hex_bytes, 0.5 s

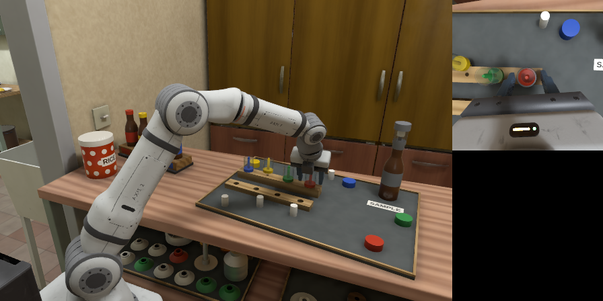R 269 471 904, 19 89 41, 91 0 -42, 54. Base. Camera 1662, 0 38 93, 100 1 0

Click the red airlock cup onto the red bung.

8037F67FB7E88027F2FC6800800800
